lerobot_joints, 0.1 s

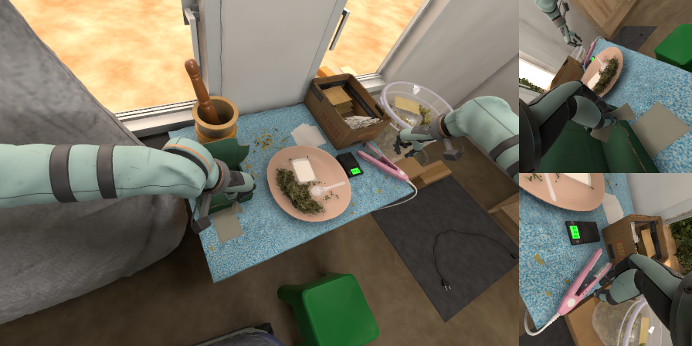R joints 33 85 -4 72 107 -74 -22, 572 -606 90, -17 -35 -92, 83 45 -32, 3, tips 13 28 104, 13 51 105, 6 37 63. L joints 107 36 -85 101 79 -48 26, 533 -99 78, 6 1 -100, -16 99 0, 0, tips 12 -29 105, 16 -40 105, 4 -38 105. Torso joints 7. Base. Head -17 30. Camera 342 -29 535, 46 -26 -85, -25 -96 15
{"right_j1.pos": 32.7, "right_j2.pos": 84.8, "right_j3.pos": -4.4, "right_j4.pos": 72.3, "right_j5.pos": 106.8, "right_j6.pos": -73.9, "right_j7.pos": -22.4, "right_grip.pos": 4, "right_thumb_x.pos": 12.6, "right_thumb_y.pos": 28.0, "right_thumb_z.pos": 104.4, "right_index_x.pos": 13.3, "right_index_y.pos": 50.8, "right_index_z.pos": 105.5, "right_middle_x.pos": 5.6, "right_middle_y.pos": 36.8, "right_middle_z.pos": 62.7, "left_j1.pos": 106.6, "left_j2.pos": 36.5, "left_j3.pos": -85.3, "left_j4.pos": 100.5, "left_j5.pos": 78.6, "left_j6.pos": -48.3, "left_j7.pos": 26.2, "left_grip.pos": 0, "left_thumb_x.pos": 11.7, "left_thumb_y.pos": -29.0, "left_thumb_z.pos": 105.4, "left_index_x.pos": 15.8, "left_index_y.pos": -39.9, "left_index_z.pos": 104.6, "left_middle_x.pos": 3.8, "left_middle_y.pos": -38.1, "left_middle_z.pos": 105.2, "t1.pos": 7.0, "forward.pos": 0.0, "left.pos": 0.0, "turn_left.pos": 0.0, "pan.pos": -17.3, "tilt.pos": 29.8}

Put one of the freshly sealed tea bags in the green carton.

{"right_j1.pos": 32.8, "right_j2.pos": 84.7, "right_j3.pos": -4.4, "right_j4.pos": 72.2, "right_j5.pos": 106.8, "right_j6.pos": -73.9, "right_j7.pos": -22.5, "right_grip.pos": 4, "right_thumb_x.pos": 12.4, "right_thumb_y.pos": 27.9, "right_thumb_z.pos": 104.5, "right_index_x.pos": 12.7, "right_index_y.pos": 51.0, "right_index_z.pos": 106.0, "right_middle_x.pos": 5.6, "right_middle_y.pos": 36.8, "right_middle_z.pos": 62.8, "left_j1.pos": 106.2, "left_j2.pos": 36.5, "left_j3.pos": -85.4, "left_j4.pos": 97.5, "left_j5.pos": 72.9, "left_j6.pos": -48.3, "left_j7.pos": 24.0, "left_grip.pos": 0, "left_thumb_x.pos": 13.8, "left_thumb_y.pos": -44.8, "left_thumb_z.pos": 100.1, "left_index_x.pos": 16.7, "left_index_y.pos": -31.1, "left_index_z.pos": 100.4, "left_middle_x.pos": 4.1, "left_middle_y.pos": -34.7, "left_middle_z.pos": 103.5, "t1.pos": 6.9, "forward.pos": 0.1, "left.pos": 0.0, "turn_left.pos": 0.0, "pan.pos": -17.2, "tilt.pos": 29.8}
